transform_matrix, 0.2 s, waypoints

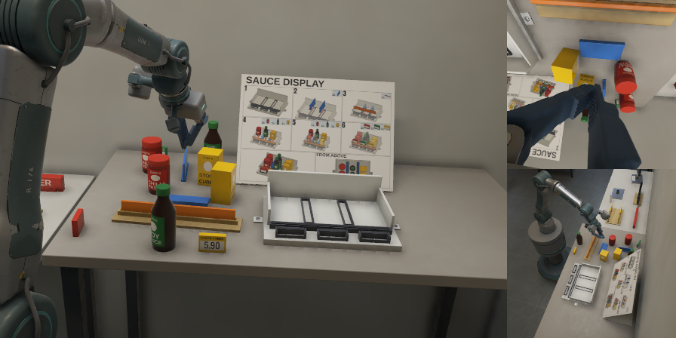R 446 -466 164, 35 -36 -87, 74 67 3, 0. Base. Camera -615 10 581, 78 -49 -38, -51 -86 5
matrix: -0.570 0.743 0.351 0.446 0.653 0.669 -0.356 -0.466 -0.499 0.027 -0.866 0.164; gripper: 0.000
base: 0.000 0.000 0.000

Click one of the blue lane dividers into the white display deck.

matrix: -0.444 0.848 0.290 0.451 0.747 0.529 -0.403 -0.471 -0.495 0.038 -0.868 0.153
